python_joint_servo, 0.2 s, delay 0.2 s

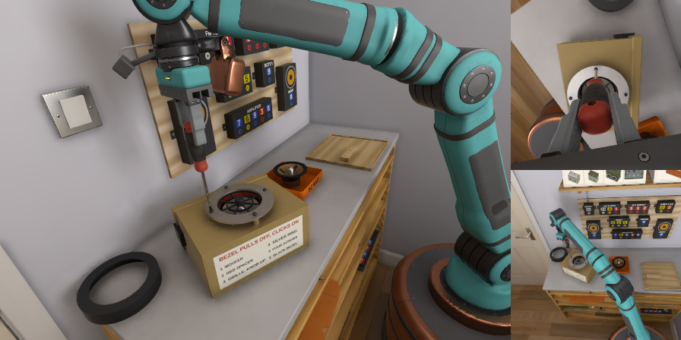R joints -35 22 53 0 105 150, 699 453 1138, 0 1 -100, 91 -42 0, 30. Camera 377 824 1301, 43 -78 -46, -90 -43 -10
arm.servo_j([-0.616, 0.379, 0.919, 0.005, 1.836, 2.618])
arm.gripper.move(0.030)

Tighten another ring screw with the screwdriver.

arm.servo_j([-0.618, 0.387, 0.898, 0.004, 1.855, 2.334])
arm.gripper.move(0.021)
